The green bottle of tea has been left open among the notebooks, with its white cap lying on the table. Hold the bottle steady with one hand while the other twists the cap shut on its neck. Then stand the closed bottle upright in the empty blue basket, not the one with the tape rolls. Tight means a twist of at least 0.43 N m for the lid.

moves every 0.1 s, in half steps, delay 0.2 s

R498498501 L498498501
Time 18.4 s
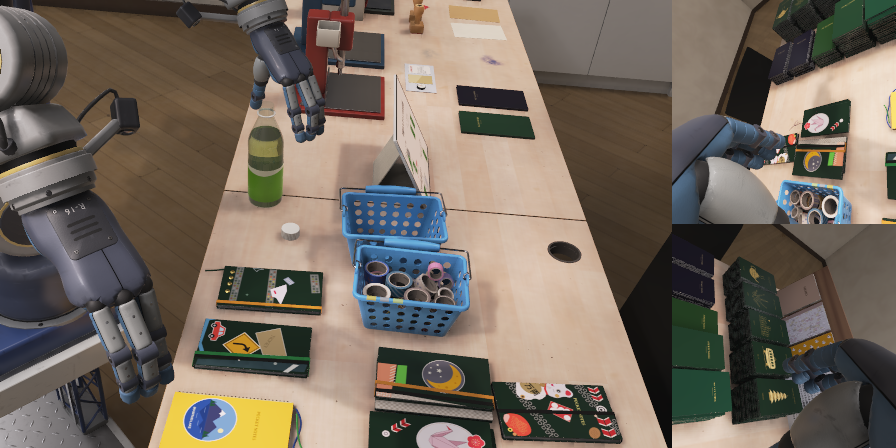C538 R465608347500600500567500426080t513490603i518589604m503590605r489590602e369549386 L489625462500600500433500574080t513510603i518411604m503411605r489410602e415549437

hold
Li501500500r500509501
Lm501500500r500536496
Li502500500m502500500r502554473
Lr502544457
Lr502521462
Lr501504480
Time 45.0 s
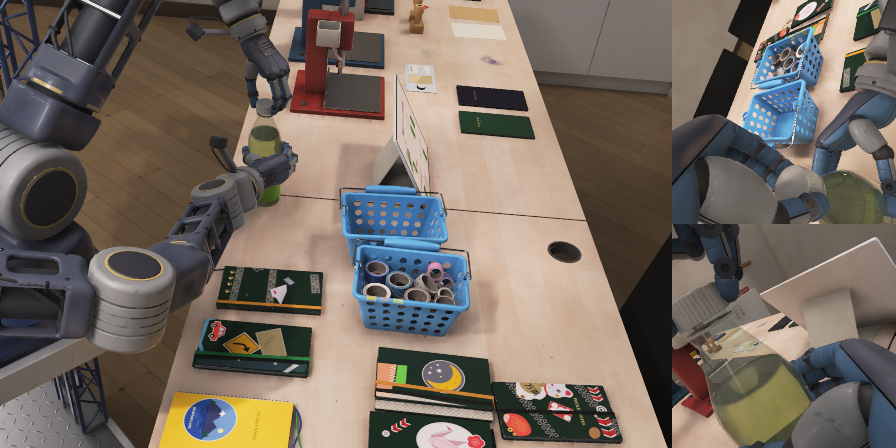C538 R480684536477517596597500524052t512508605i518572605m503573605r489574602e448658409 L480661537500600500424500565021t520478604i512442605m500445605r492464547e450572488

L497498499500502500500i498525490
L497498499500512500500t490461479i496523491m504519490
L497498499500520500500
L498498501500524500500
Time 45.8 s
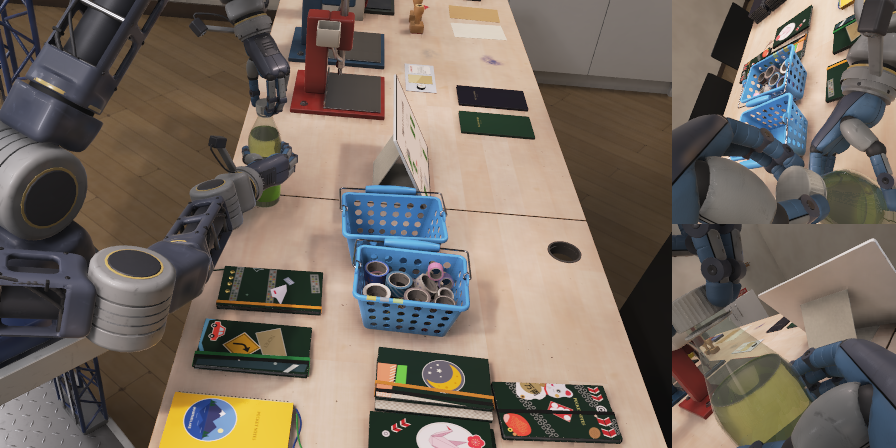C538 R480684536478517596597500522052t513507605i517572605m503572605r489573602e448657409 L479661537500600500436500577022t519478604i520444605m505443605r492464547e451574490

R497498499 L497498499500518500500
Lm503523488
Lt491464480m506525486
hold
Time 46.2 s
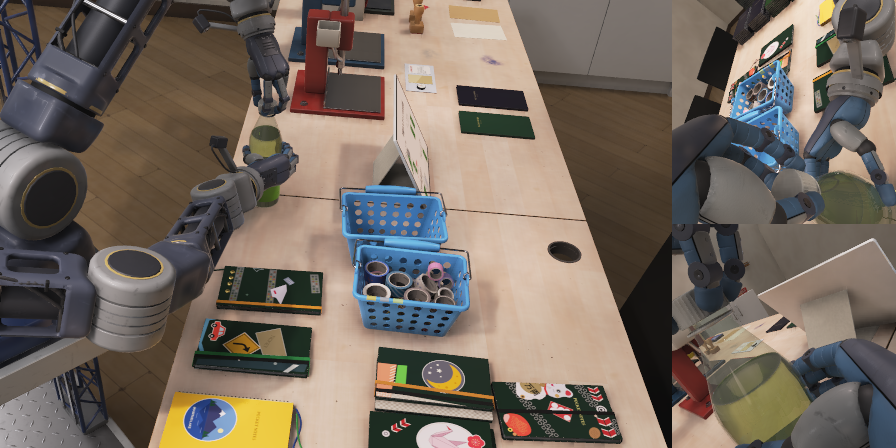C538 R480684536478517596597500523052t514507605i517572605m503572605r489573602e448657409 L479661537500600500446500584018t518475604i521445605m498443605r492464547e452576491

Rt499538489m500491499 Lt491464480m503524488
L498498501500504500500
L498498501500512500500i497516494
L500500500500518500500
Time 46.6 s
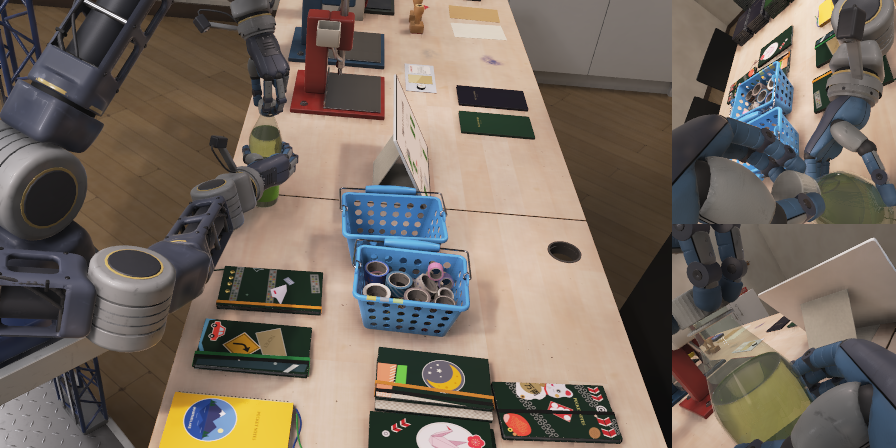C538 R480684536477517596597500523052t514507605i517572605m503572605r489572602e448657409 L479661537500600500446500584018t517476604i521447604m503442605r492464547e452576491

L500500500500518500500
Rt498537489i501479497 L498498501500516500500
hold
Rt497537490m501490499 L500500500i497512495m501525487
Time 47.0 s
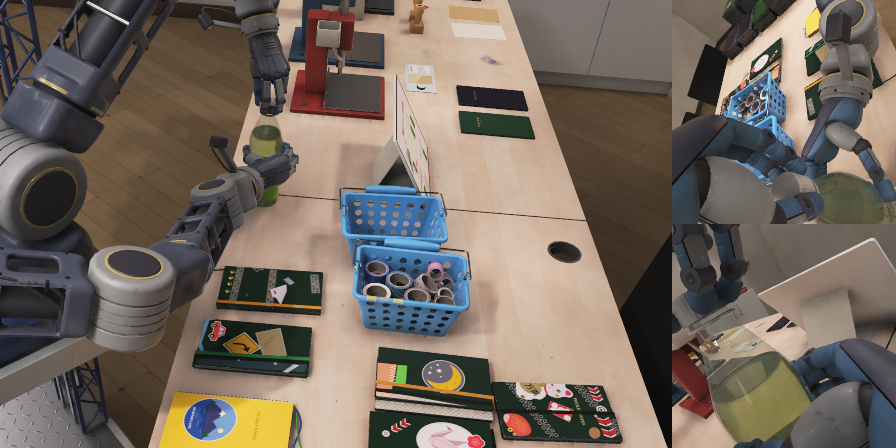C538 R480684536477517596597500523052t515508605i517572605m503572605r489572602e448657409 L480661537500600500455500589017t517475604i521449604m503442605r492464547e453577492

hold
L500498500500504500500
Rt495536490i500477497r501494499 Lt494467481i498506497m498523488
Lt499477489i499506498m496519493
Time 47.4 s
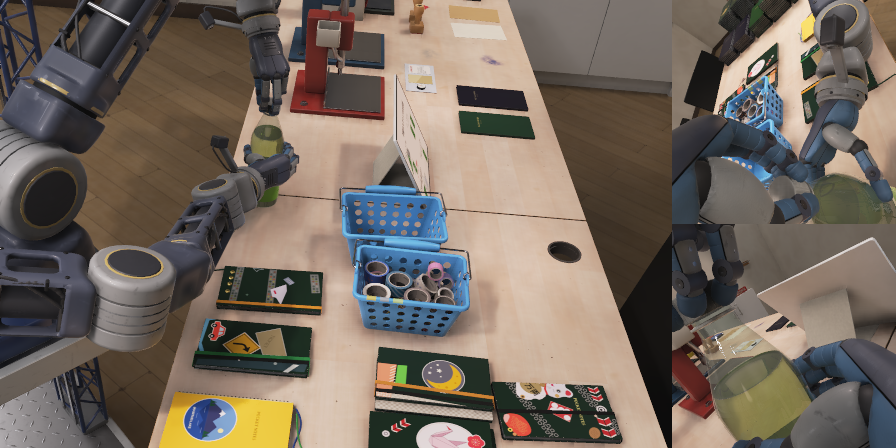C538 R480684536477517596597501523052t516509605i518574605m503573605r489573602e448657409 L479661537500600500457500590010t512472603i519456602m507442605r492464547e453578492

Rt491534490i501474497m501487498 Lt501493498i500499501m500508498
Lt505504501i501495502m505500500
L500500500t503506501i501491503m503498500
Rt490534490 L500500500t501506500i501491501m501495499
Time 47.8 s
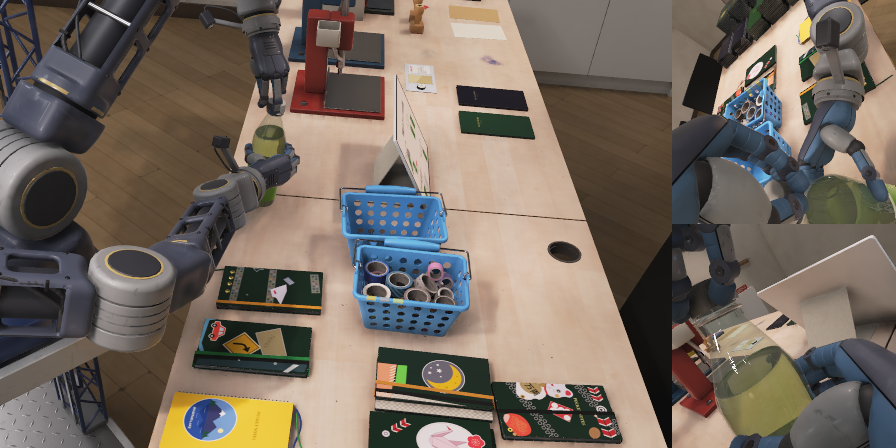C538 R480684536477517596597502524052t518510605i517575605m502574605r489573602e448657409 L479661537500600500458500591006t509470602i518461600m506441606r492464547e453578492

Lt500517501i502482503m500487499r500501504
Lt499519501i502479503m498488499
Rt491535490i500476497m501488499 Lt499518501i501478503m498496500r500501505
Ri500480497m501490499r501494500 Lt500505501i499487501m498502500r500501505
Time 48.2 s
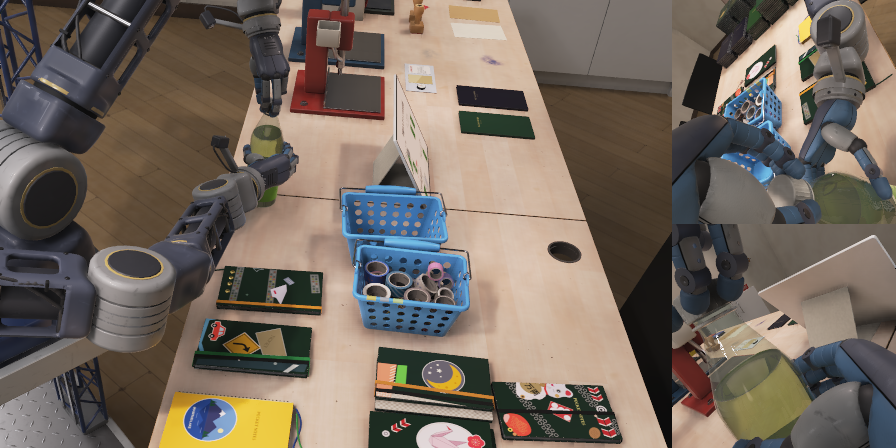C538 R480684536476517596597501524052t514508605i518573605m503573605r490573602e448657409 L480661537500600500458500591030t513482603i520446603m508432605r492465549e453578492

Lt500499501i499497501
L497498499500492500500
Rt498537490r500494500 L497498499500460500500t500497500i500503500r500500501e482480491
L498498501499424498500r500500501
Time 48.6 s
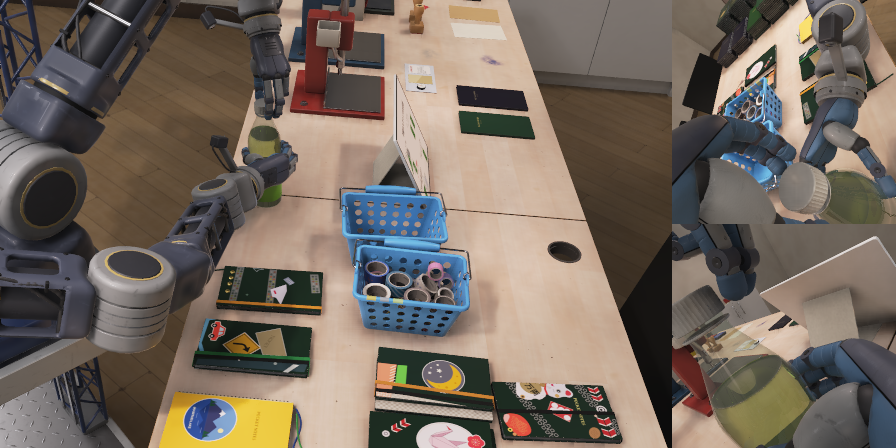C538 R480684536476517596597501524052t509507604i519571605m504573605r490574602e448657409 L480661537500600500458500591047t512491604i520430605m506432605r492466554e453578492

Rt500537490 L496498501499408498500
L498498501500404500500
L497496499500404500500
Rt502537490 L497496499500412500500
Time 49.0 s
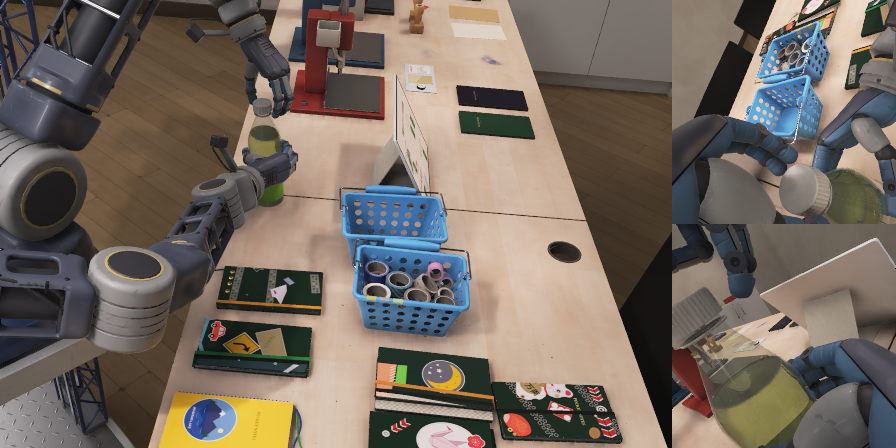C538 R480683536476517596597500524052t509508604i519571605m504573605r491575602e448657409 L480661537500600500416500554044t512489604i520433605m505432605r492466555e449572488

L497498499500446500500
Rt503537490i498480497
hold
L498498501
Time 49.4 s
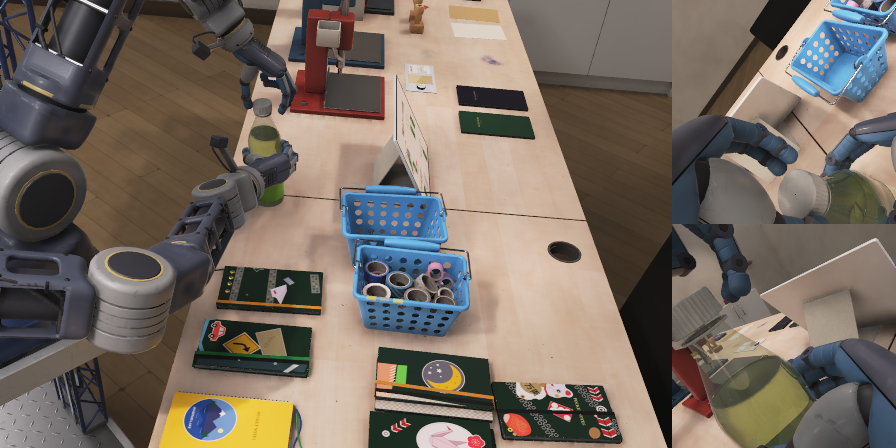C538 R480683536476517596597500524052t509508604i519571605m504573605r491575602e448658409 L480661537500600500400500505044t512489604i520433605m505432605r492466555e447564479

Rt504537490 L496498501
L492498501
L489498500
L491498499
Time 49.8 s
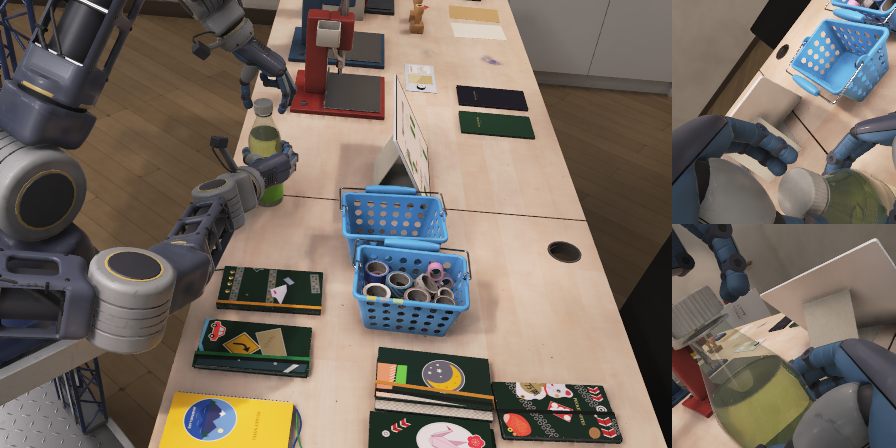C538 R480684536476517596597500524052t510508604i518572605m504573605r491575602e448658409 L479661537500600500400500506044t512489604i520433605m505432605r492466555e447564479

Rt504537490m499489498
hold
Lt500495500i500505500m500505500
hold
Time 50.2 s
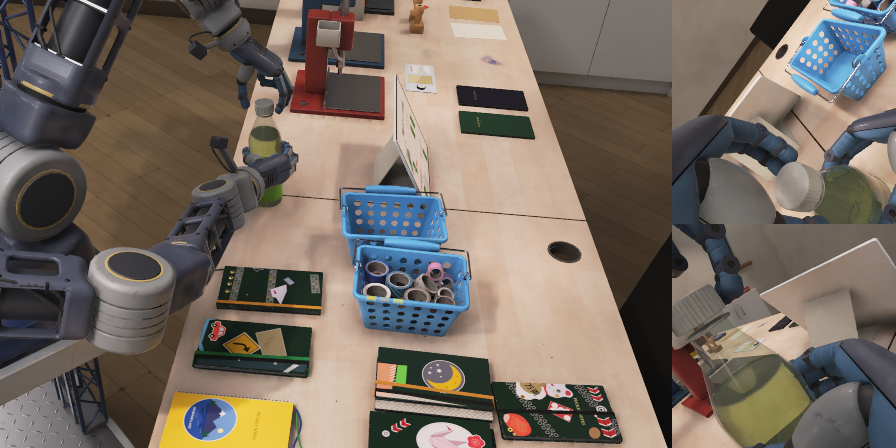C538 R480684536476517596597500524052t511508604i518572605m504573605r490574602e448658409 L478661537500600500400500506044t512489604i520433605m505432605r492466555e447564479

Li500505500m500505500
Lt500496500i500505500m500505500
Lt500496500m500505500
Rt504537490m500489499r499494500 Li500499500m500499500
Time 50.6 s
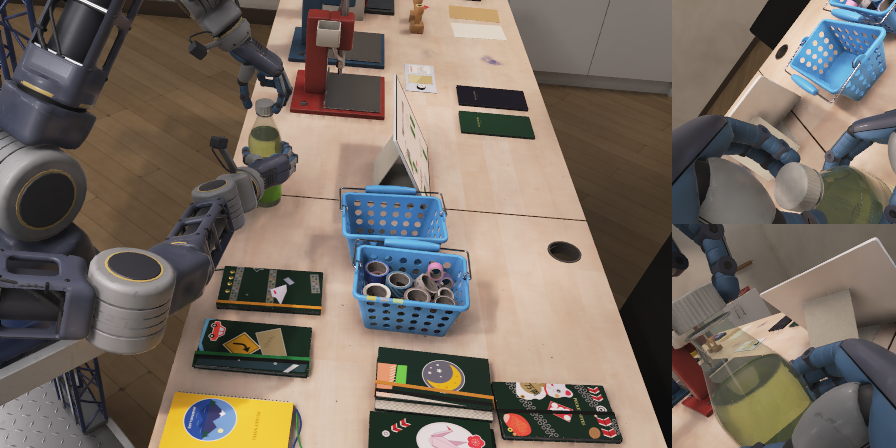C538 R480684536476517596597500524052t512508604i518572605m503573605r490574602e448658409 L478661537500600500400500506035t512484604i520437605m505437605r492466555e447564479

Lt500496500i500498500m500498500
Lt500496500
Lt500496500
Lt500496500
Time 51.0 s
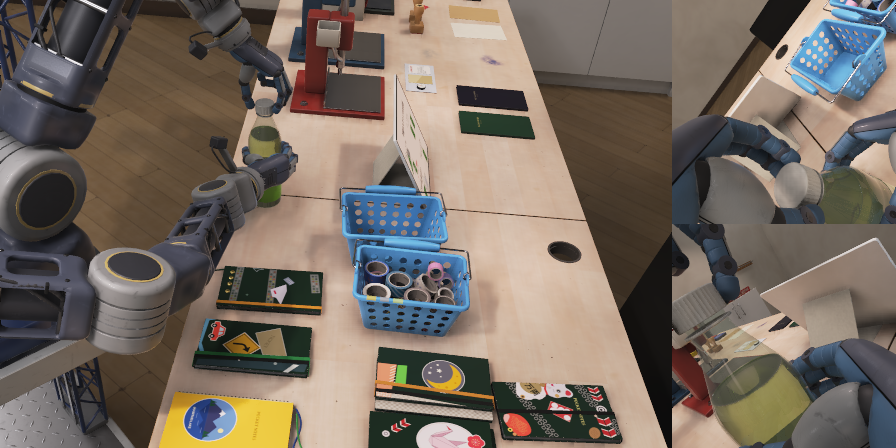C538 R480684536476517596597500524052t512508604i518572605m503573605r490574602e448658409 L478661537500600500400500506031t512480604i520437605m505436605r492466555e447564479

Lt500496500
Lt500497499i499503500m500503499
Lt501490497i499507499m500507498r500500498
Lt502483494i499511498m500511497
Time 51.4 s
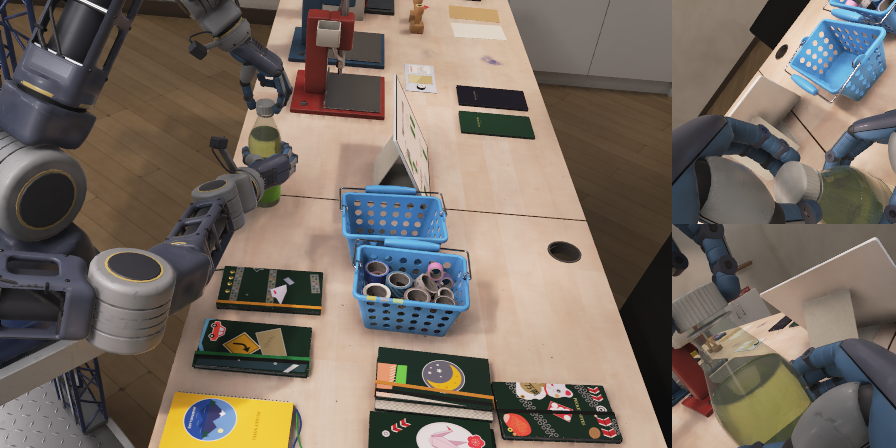C538 R480684536476517596597500524052t513507604i518572605m503573605r489574602e448658409 L478661537500600500400500506029t513477605i520436605m505435606r492466555e447564479

Lt502482494r500500497
L500498500i499510498m499510497
L503500501r500500498
L504500501r500500498
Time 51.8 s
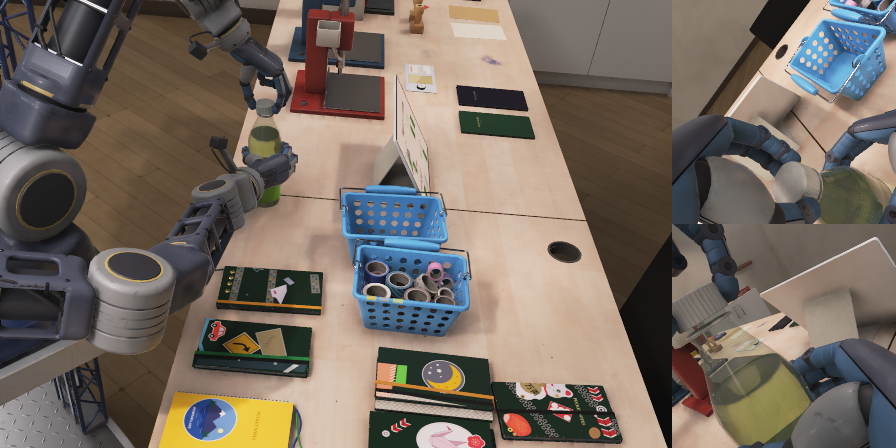C538 R480684536476517596597500524052t513507604i518572605m503573605r489574602e448658409 L478661537500600500400500506025t513476604i520438605m506437605r492466553e447564479

L504500501r500500498
hold
L500500500t501482494r500500498
hold
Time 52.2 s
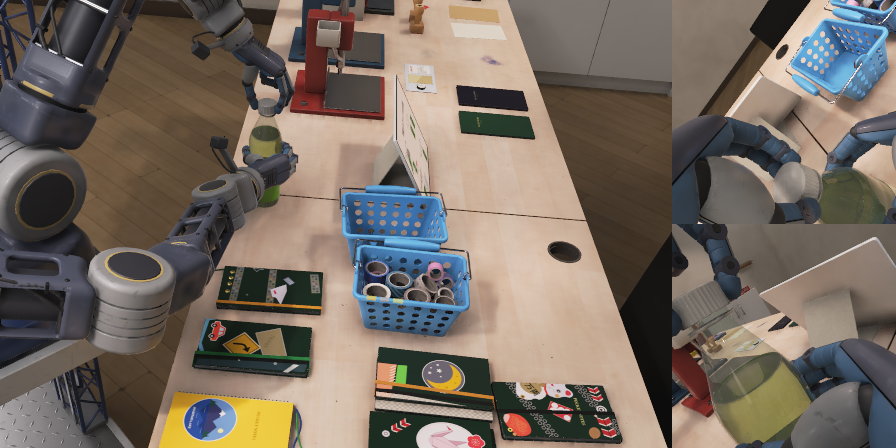C538 R480684536476517596597500524052t514508604i518572605m503573605r489573602e448658409 L480661537500600500400500506025t513476604i520438605m505438605r492466551e447564479

hold
L498502501500516500500t503472488i498515496m500515495r500499499
L498502501500534500500t505462479i498521493m500520492e497514522
Rt500537490r501494499 L498502501501542497500m500520492r500499499
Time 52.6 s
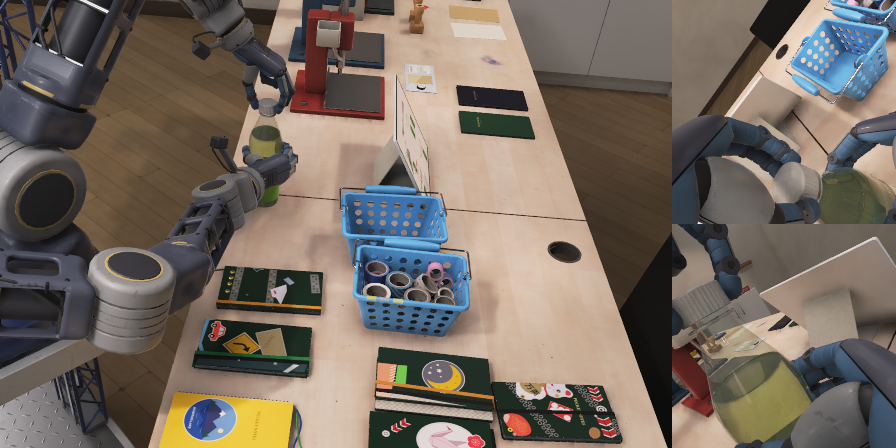C538 R480684536476517596597500524052t514508604i517572605m503573605r489573602e448658409 L480661537500600500400500507025t513476604i520438605m505438605r492466549e447564479

L498502501499540498500t503462479i498522493m500521492
L499502498500526500500t500463479i497522493r500499499
Lm500519492
L497502499
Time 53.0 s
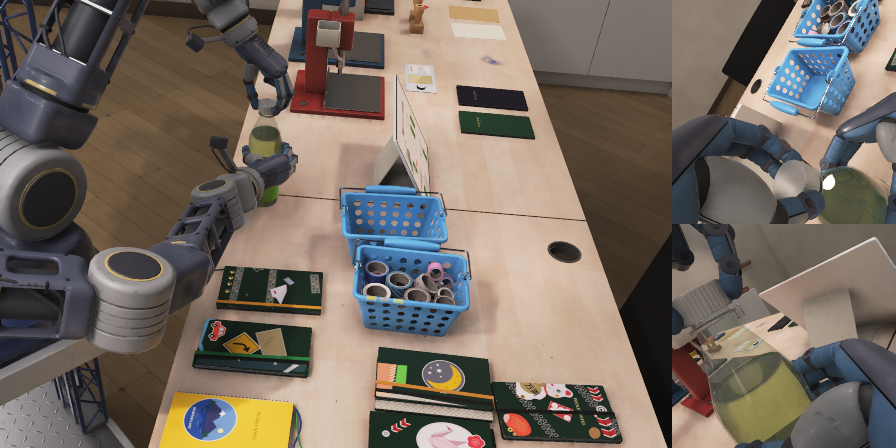C538 R480684536477517596597500524052t514508604i517572605m503573605r490573602e448658409 L480661537500600500406500534023t519475604i521439605m505440605r492465548e447567484

hold
Lt496463479
Rt499537490 L498502501500510500500
L498502501500520500500
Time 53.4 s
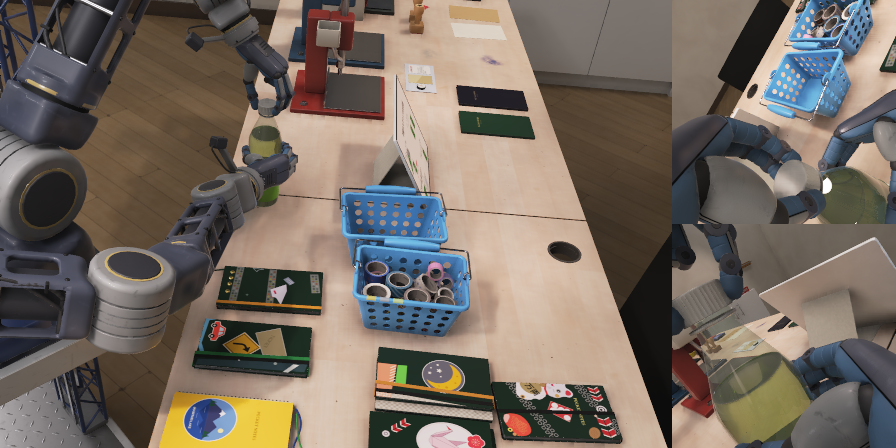C538 R480684536477517596597500523052t514508604i517572605m503573605r490573602e448658409 L480661537500600500406500535023t519475604i520439605m505440605r492464547e448568484

L498502501500526500500t495463479
L498502501500526500500
L498502501499524498500t492463479
L497502499499520498500
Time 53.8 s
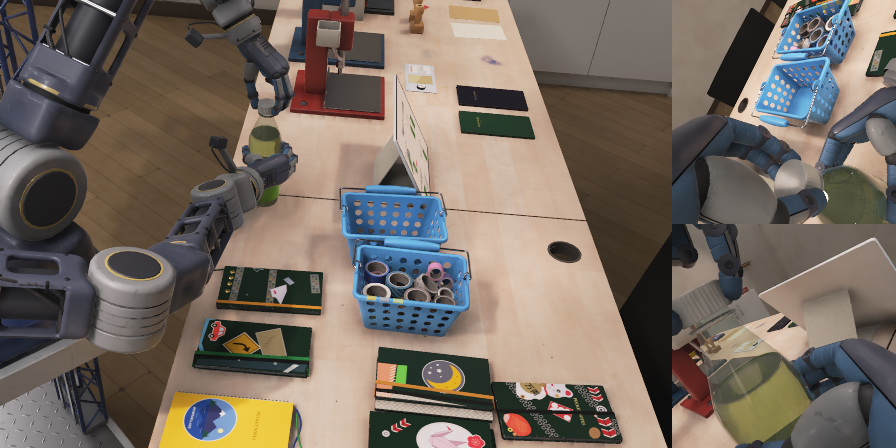C538 R480684536477517596597500523052t514507604i517572605m503572605r490573602e448658409 L480661537500600500412499547023t520475604i520438605m504440605r492464547e448569486

Rt498537490m501490499 L497502499500514500500
Lt491463479m501517493
hold
hold
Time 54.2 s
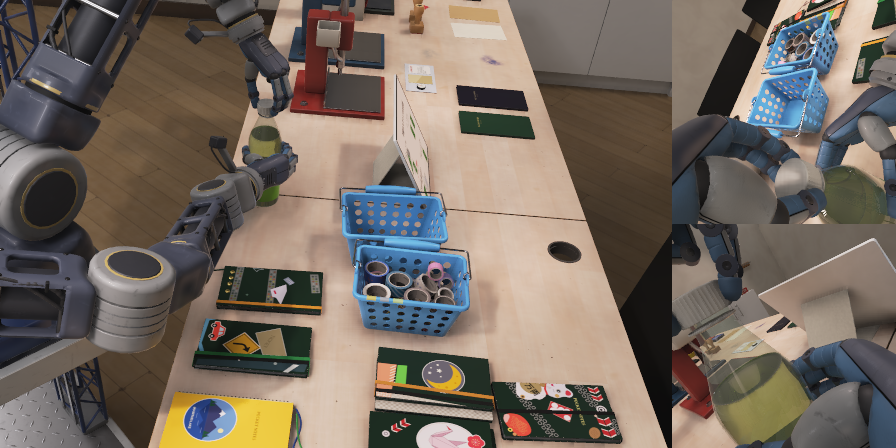C538 R480684536478517596597500523052t514507604i517572605m503572605r490573602e448658409 L480661538500600500417500556022t520474604i520438605m504441604r492464547e449571487

L497502499500510500500
L497502499500518500500
L498502501500522500500
L498502501498522501500
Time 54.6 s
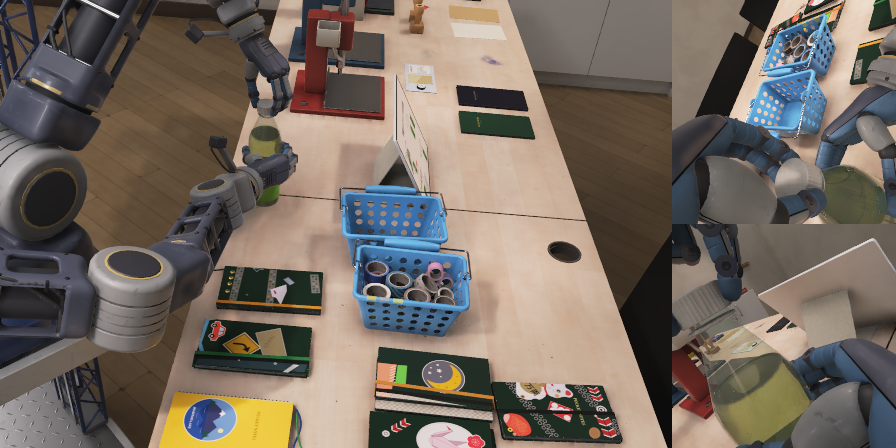C538 R480684536478517596597500523052t513507604i518572605m504572605r490573602e448657409 L480661538500600500419500559022t520474604i519438605m504441604r492464547e449571488

L497502499498516501500
hold
hold
L497502497500486500500t487465480m502515494
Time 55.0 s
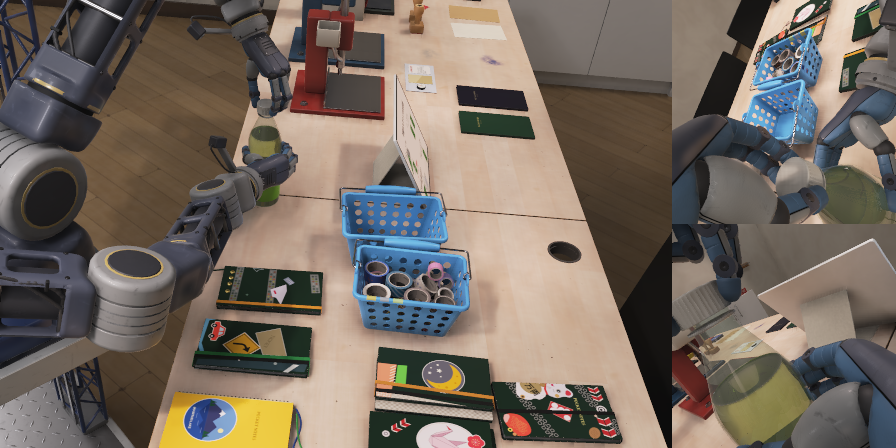C538 R480684536478517596597500522052t513507605i518572605m504572605r490573602e448657409 L480661538500600500425500567022t522474603i519438605m503442604r492464547e450573489

Rt497528495i500485499m500493499r500496500 L497500497500464500500t486467482i499521493m502514494
Rt499510500i500495500m500498500r500499500 L497500497501456502500t486469484i500520494m502513495
Rt500499500i500501500m500501500r500501500 L497500497500456500500t486470485i499518495m502513495
Rt500498499i500503500m500503500r500503500 L497500497500456500500t488473487i499515496m502511496
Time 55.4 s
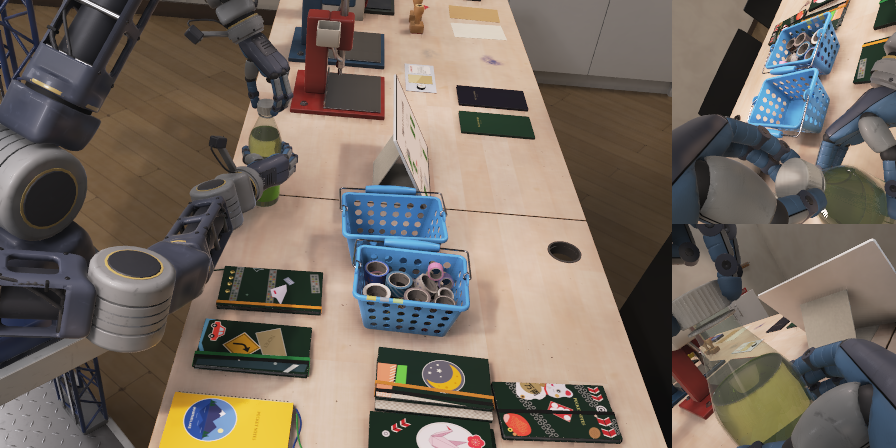C538 R480684536478517596597500523053t513507605i518572605m503572605r490573602e448657409 L480661537500600500414500552023t519475604i520438605m504440605r492464547e449571487

Rt500496499i500504500m500505500r500505500 L497500499500458500500t491473488i498513497e488478479
Rt500484498i500514499m500515500r500516500 L499500498500474500500t499474489i498511497m499515495
Rt500483498i500514498m500517499r500513500 L497498499t507477492i498507498
Rt499488499m500511500r500508500 Lt513478493m497516495
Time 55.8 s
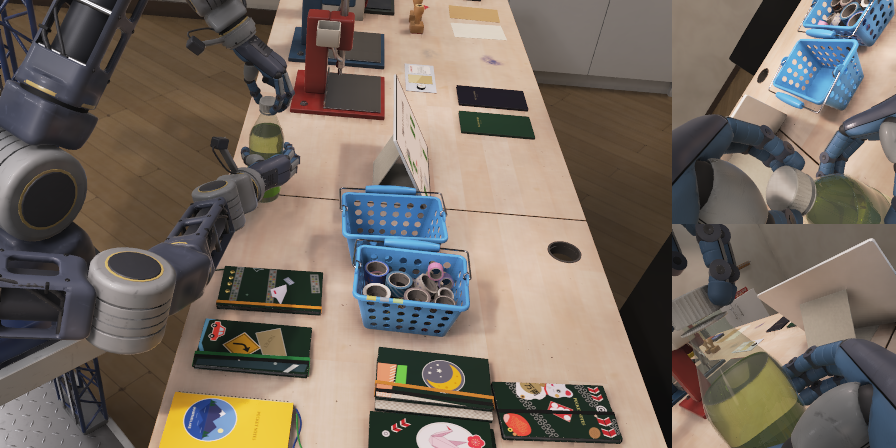C538 R480684536477517596597500523062t513503604i518578605m503578605r490577602e448658409 L479661537500600500402500522020t497473601i522444604m509437605r492464547e447566482

R499496496t499496500i500502500m500503500r500503500 L498494501t516478493i498506498
R503494484m500499501r500502500 L499478498t517477493m497517495
R507492466t500501501m500498500 L501458497t516476492
R512490443m500499500 L501430497t515474491i497509498
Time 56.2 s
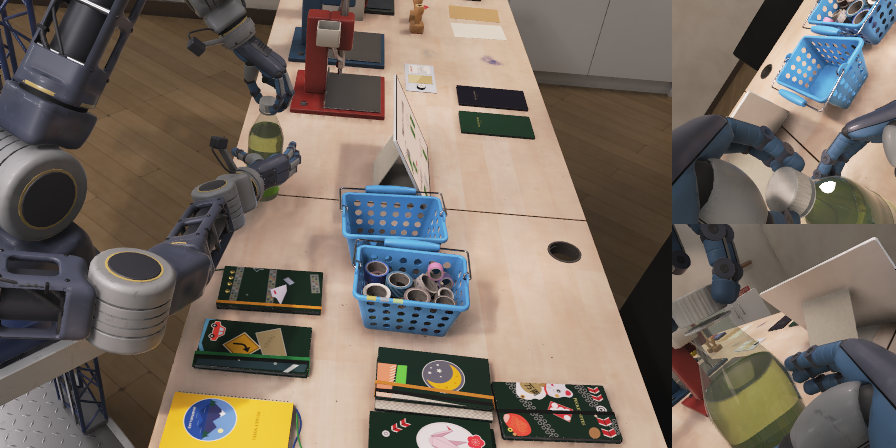C538 R480684536476517596597500524080t513488603i518591603m503591605r489589602e448658408 L479661537500600500402500521021t498474602i521444604m508437605r492464547e447566482

R516486424 L503404497500502500500
R518480413497500499500 L510394492
R516472407495500498500 L519396487t508472488i498513496m498516494
R512466407488502496500 L541414471500502500500
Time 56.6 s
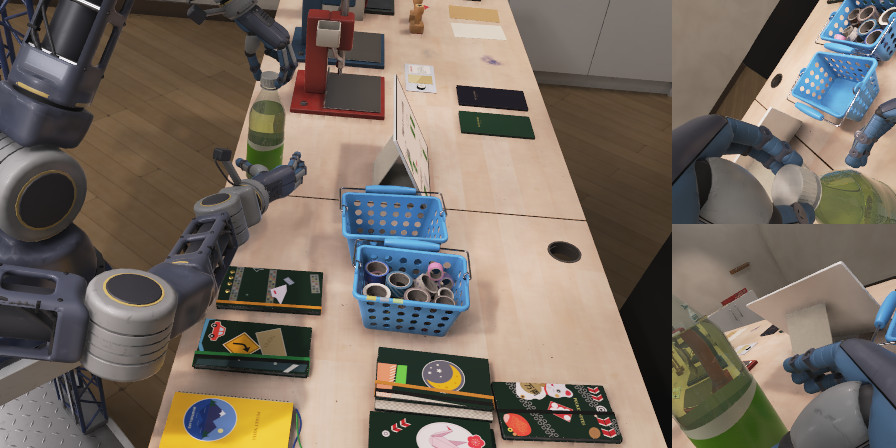C538 R483681522477517596597500524080t513489603i518590604m503590605r489590602e450656397 L481645536500600500402500522024t508476604i521440605m507437606r492464547e445561476

R509460410479504495500 L567436455
R506462420477504495500 L585468445499502498500
R501466432477504495500 L593490440t507472488e515494471
R499474449482504496500 L596502436500502500500e519498476
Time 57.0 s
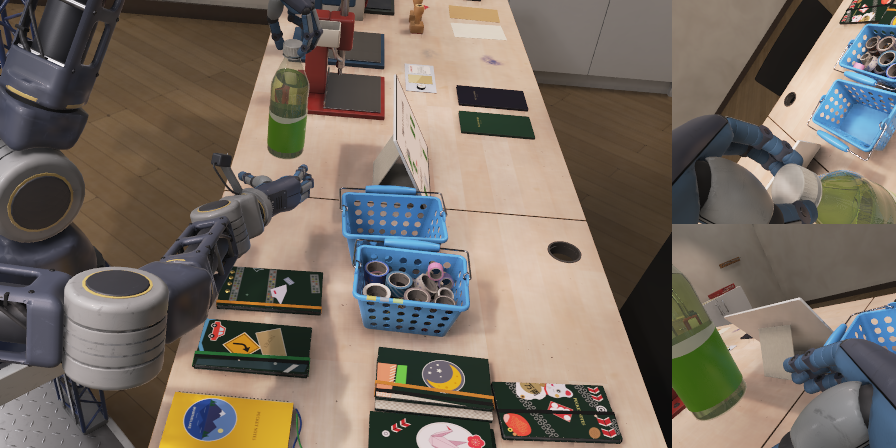C538 R486674502479529594598500522080t513489603i518590604m503590605r489590602e453639380 L492629529500600500403500523024t510476604i521441605m506437605r492464547e444556467

R500480464486502496500 L596504436
R498490482491500499500 L596504436500502500500
R498494494 L595502439499502498500
L586502444501502497500
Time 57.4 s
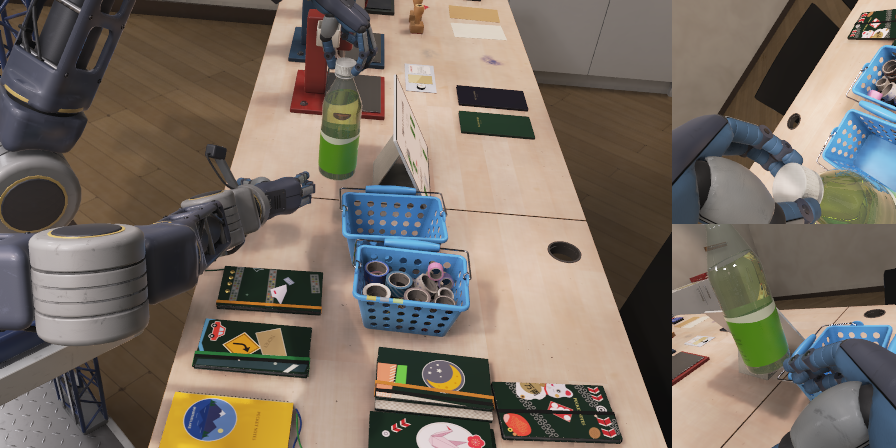C538 R486670492482541590598500519080t513489603i518590604m503590605r489590602e451619374 L514631515499600500403499524024t513476604i521440605m506438605r492464547e448555461

L574502451
L553500464500502500500
L534498477
L515496488
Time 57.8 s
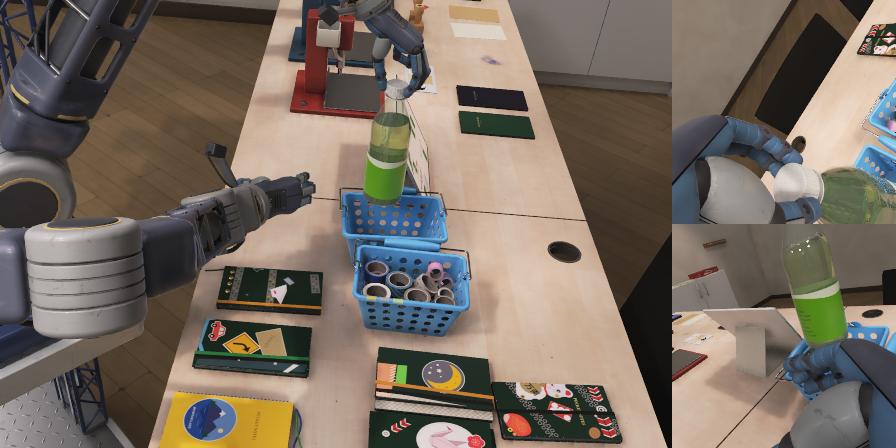C538 R486670491482541589598500519080t513489603i518590604m503590605r489590602e450617374 L532632503500600500403500526024t513476604i521440605m506438605r492464547e456558456

hold
hold
hold
hold
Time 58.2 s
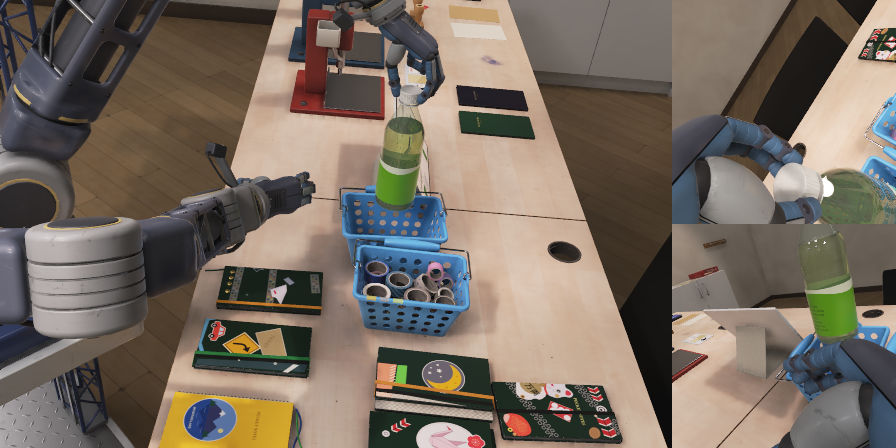C538 R486670492482541589598500519080t513489603i518590604m503590605r489590602e451617374 L535632501499600500403499526024t513476604i521440605m506438605r492464547e458559455

hold
L496494501
hold
hold
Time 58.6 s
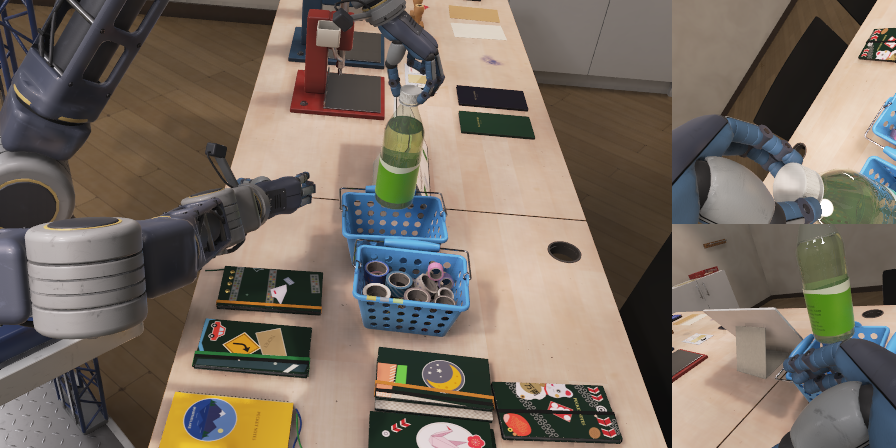C538 R486670492482541589598500519080t513489603i518590604m503590605r489590602e451617374 L535632501499600500403499526024t513476604i521440605m506438605r492464547e458559455

L496512501
L498532501
L499552498
L497566499e513516519
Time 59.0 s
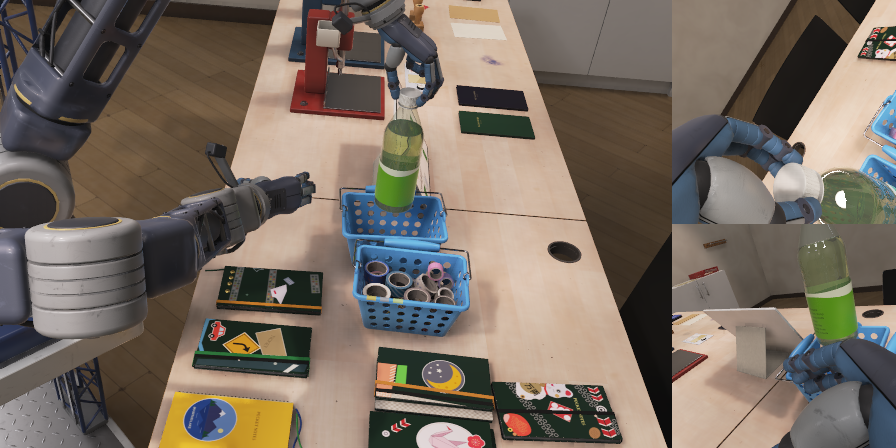C538 R486670492482541589598500520080t513489603i518590604m503590605r489590602e451617374 L535635501500600500403500526024t513476604i521440605m506438605r492464547e459559455

L498574501
L498570501
L497558499
L498544501
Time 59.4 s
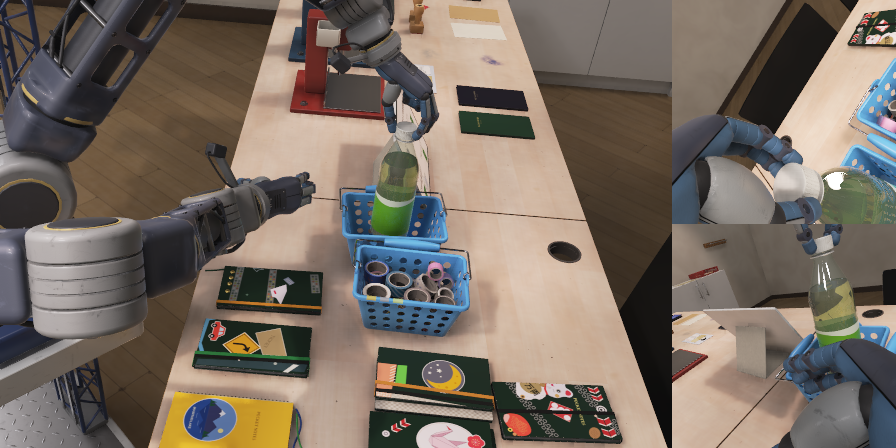C538 R486670492482541589598500519080t513489603i518590604m503590605r489590602e450617374 L536650501499600500403499526024t513476604i521440605m506438605r492464547e462563459

L496528501
L496514501
L496504499
hold
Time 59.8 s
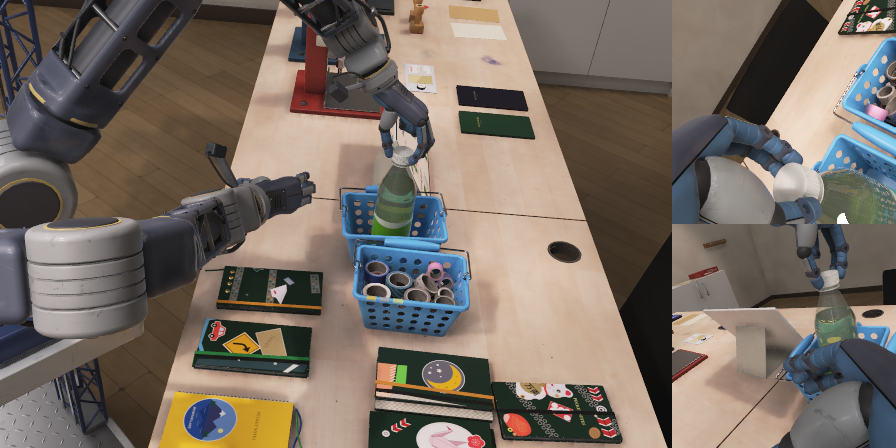C538 R486670492482541589598500519080t513489603i518590604m503590605r489590602e450617374 L536660501499600500403499526024t513476604i521440605m506438605r492464547e466567462

L498496501
hold
L498498501t502478492i498510498m500511497
Lt501492498i499503499m500504499
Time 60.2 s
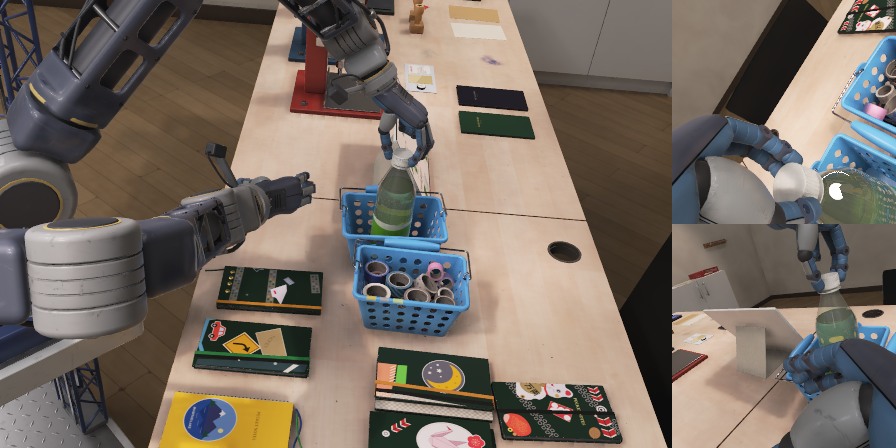C538 R486670492482541589598500520080t513489603i518590604m503590605r489590602e450617374 L536660501500600500403500526024t514476604i521440605m506438605r492464547e466567462

Lt500501500i500499500m500499500
Lt500503500i500497500m500497500
Lt500504500i500495500m500495500
Lt500512500i499490500m500490500r500501503
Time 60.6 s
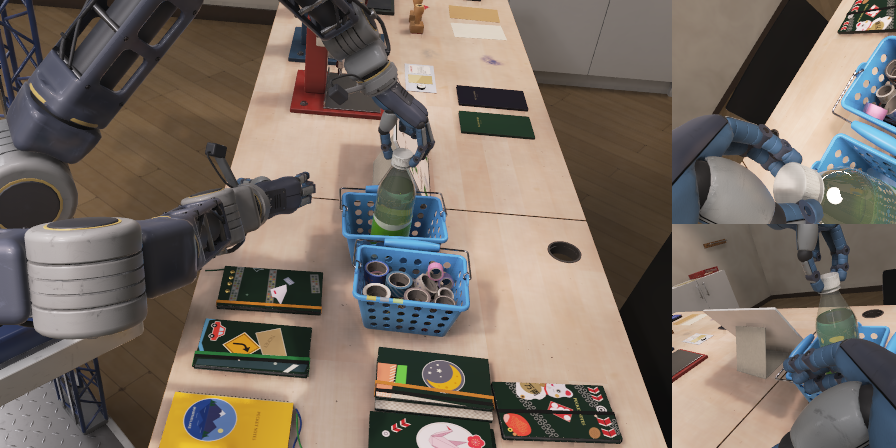C538 R486670492482541589598500519080t513489603i518590604m503590605r489590602e450617374 L536660501500600500403500526028t513478605i521439605m506437605r492464547e466567462

Lt499513500i499493500m500495500r500502505
Li499498500m499500500r500502506
L496496499t500507500i499498500m499499500r500501505
L496482499t500512500i500489500m500489500
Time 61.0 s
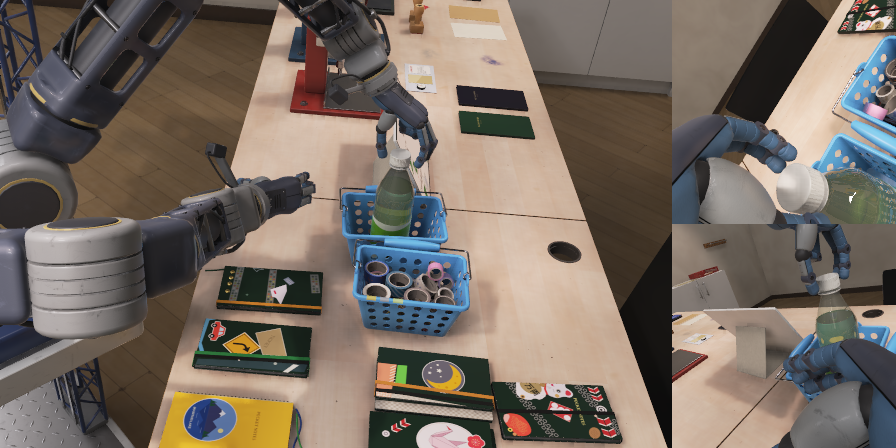C538 R486670492482541589598500520080t513489603i518590604m503590605r489590602e450617374 L536660501500600500403500526047t513490605i521430605m506429605r492466551e466567462

L498464501t500510500i500489500
L496446501r500500501
L491432499
L479424488
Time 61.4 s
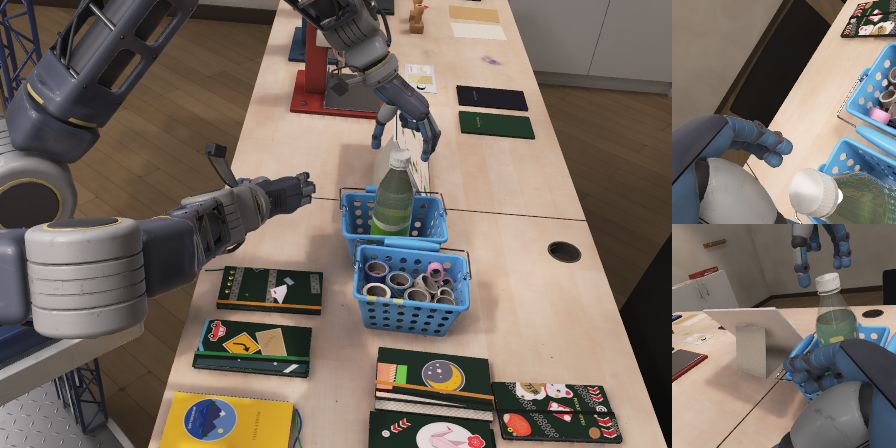C538 R486670492482541589598500520080t513489603i518590604m503590605r489590602e450617374 L536654501500600500403500526069t513501605i520420605m506420605r492466555e464565460

L464428481
L451440475
L448452474
L457466479
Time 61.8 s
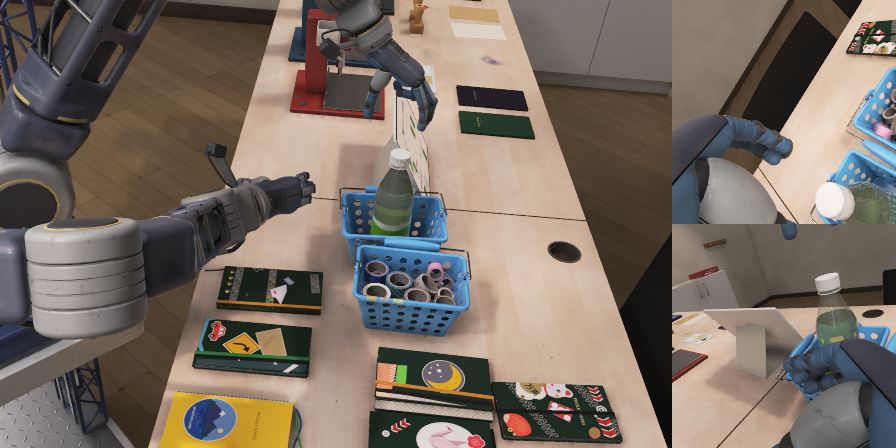C538 R486670492482541589598500520080t513489603i518590604m503590605r489590602e450617374 L530640498500600500403500526070t513502605i520420605m506419605r492466555e458559455

L471478485
L485488493
hold
L496498501
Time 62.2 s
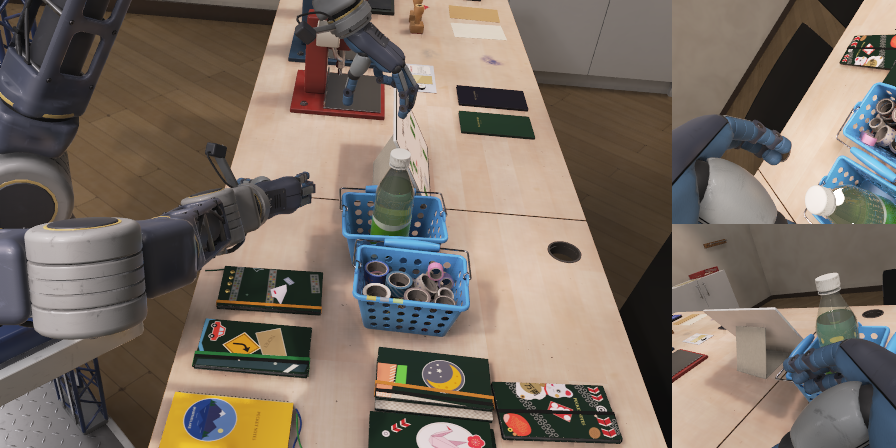C538 R486670492482541589598500520080t513489603i518590604m503590605r489590602e450617374 L523634493500600500403500526070t513502605i520420605m506419605r492466555e449553450

hold
hold
hold
hold
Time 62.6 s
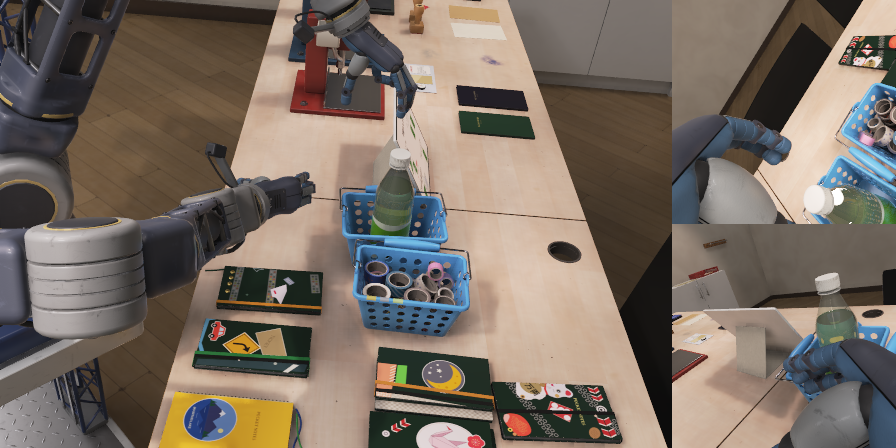C538 R486670492482541589598500519080t513489603i518590604m503590605r489590602e450617374 L523634493500600500403500526070t513502605i520420605m506419605r492466555e448553450

hold
hold
hold
hold
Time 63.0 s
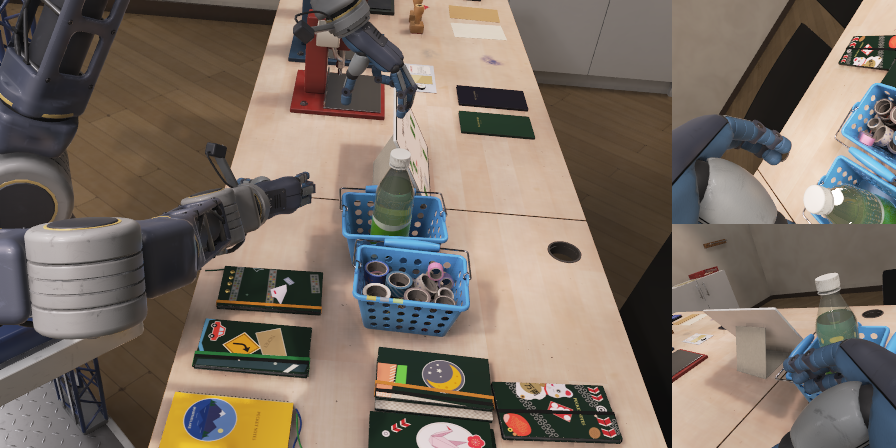C538 R486670492482541589598500519080t513489603i518590604m503590605r489590602e450617374 L523634493500600500403500526070t513502605i520420605m506419605r492466555e448553450

done
